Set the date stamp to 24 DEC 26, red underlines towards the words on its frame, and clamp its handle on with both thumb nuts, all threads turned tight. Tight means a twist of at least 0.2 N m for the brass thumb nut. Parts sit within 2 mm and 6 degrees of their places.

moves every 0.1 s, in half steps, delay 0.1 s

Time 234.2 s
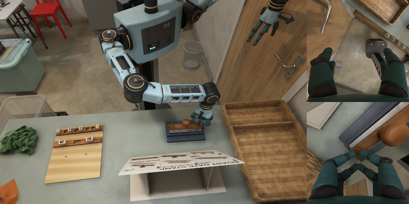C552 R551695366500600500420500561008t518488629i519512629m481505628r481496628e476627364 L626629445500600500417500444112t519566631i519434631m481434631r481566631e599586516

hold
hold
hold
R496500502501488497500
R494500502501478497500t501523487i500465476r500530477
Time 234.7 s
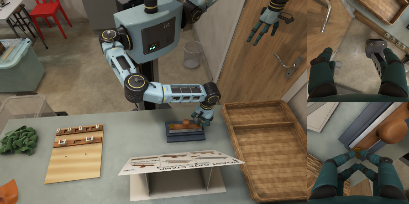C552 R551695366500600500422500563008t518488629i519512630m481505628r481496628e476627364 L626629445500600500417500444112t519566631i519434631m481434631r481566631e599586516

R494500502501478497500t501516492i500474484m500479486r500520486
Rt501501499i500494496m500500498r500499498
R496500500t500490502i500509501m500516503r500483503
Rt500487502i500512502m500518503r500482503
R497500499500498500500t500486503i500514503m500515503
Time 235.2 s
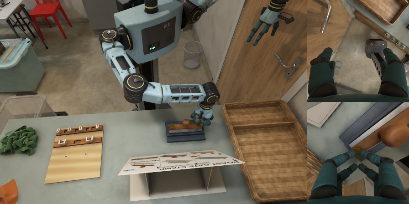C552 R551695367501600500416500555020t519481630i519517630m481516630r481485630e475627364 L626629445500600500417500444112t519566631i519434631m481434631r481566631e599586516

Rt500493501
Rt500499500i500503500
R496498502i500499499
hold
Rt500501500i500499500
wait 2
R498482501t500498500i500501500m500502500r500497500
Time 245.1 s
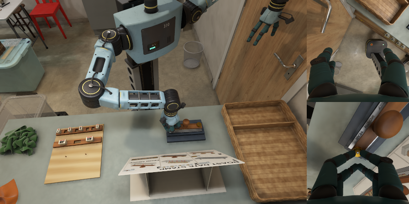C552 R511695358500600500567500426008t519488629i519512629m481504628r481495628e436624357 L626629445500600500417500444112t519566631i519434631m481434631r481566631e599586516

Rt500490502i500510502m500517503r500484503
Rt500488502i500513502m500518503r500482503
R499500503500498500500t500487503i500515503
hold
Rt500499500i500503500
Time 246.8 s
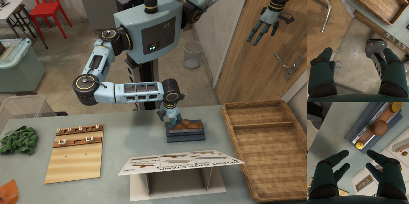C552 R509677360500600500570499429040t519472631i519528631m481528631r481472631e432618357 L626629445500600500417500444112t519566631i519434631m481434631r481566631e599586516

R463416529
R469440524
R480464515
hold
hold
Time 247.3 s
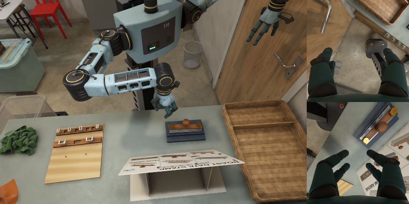C552 R504665364500600500570499429040t519472631i519528631m481528631r481472631e427614358 L626629445500600500417500444112t519566631i519434631m481434631r481566631e599586516

hold
hold
hold
hold
hold
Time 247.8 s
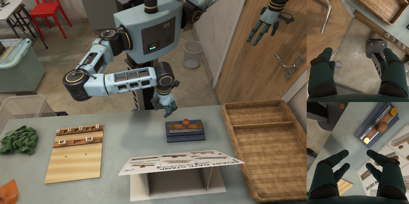C552 R504665365500600500570500429040t519472631i519528631m481528631r481472631e427614358 L626629445500600500417500444112t519566631i519434631m481434631r481566631e599586516

hold
hold
hold
hold
hold
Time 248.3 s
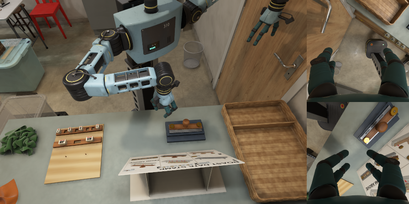C552 R504665365500600500570500429040t519472631i519528631m481528631r481472631e427614358 L626629445500600500417500444112t519566631i519434631m481434631r481566631e599586516

done
